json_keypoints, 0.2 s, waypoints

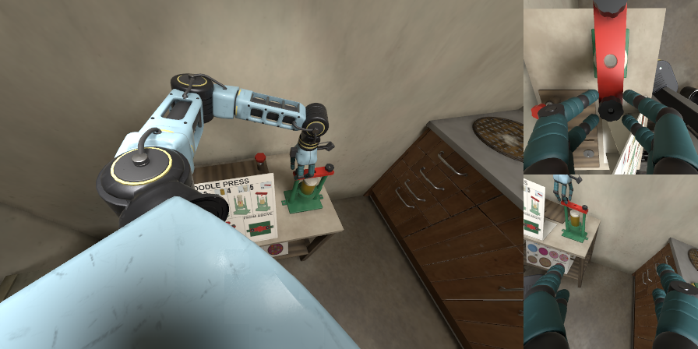R 456 -335 453, 45 68 -58, 89 -33 31, 112, tips 19 -66 131, 19 66 131, -19 66 131, -19 -66 131. L 455 249 248, -1 0 -100, -53 -85 0, 29, tips 19 23 131, 19 -23 131, -19 -24 131, -19 23 131. Base. Head 49 54. Camera 101 54 758, 38 44 -81, 75 -66 0
{"right": {"points": [402.1, -417.1, 522.1, 397.2, -313.3, 432.9, 514.9, -356.9, 473.1], "thumb": [18.6, -65.8, 131.2], "index": [18.6, 65.7, 131.2], "middle": [-18.6, 65.7, 131.2], "ring": [-18.6, -65.7, 131.2]}, "left": {"points": [455.7, 248.7, 367.9, 441.8, 227.8, 248.0, 468.0, 269.5, 247.8], "thumb": [18.5, 22.7, 131.2], "index": [18.6, -22.7, 131.4], "middle": [-18.6, -23.6, 131.3], "ring": [-18.6, 23.2, 130.9]}, "base": [0.0, 0.0, 0.000], "head": [0.849, 0.949]}

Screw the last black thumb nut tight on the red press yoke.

{"right": {"points": [402.0, -417.1, 521.9, 397.2, -313.4, 432.8, 514.8, -356.9, 473.0]}, "left": {"points": [455.1, 247.6, 368.5, 456.4, 223.5, 248.4, 453.0, 272.7, 248.6], "thumb": [18.5, 22.8, 131.2], "index": [18.6, -22.6, 131.4], "middle": [-18.6, -23.4, 131.3], "ring": [-18.6, 22.7, 130.9]}, "head": [0.847, 0.949]}
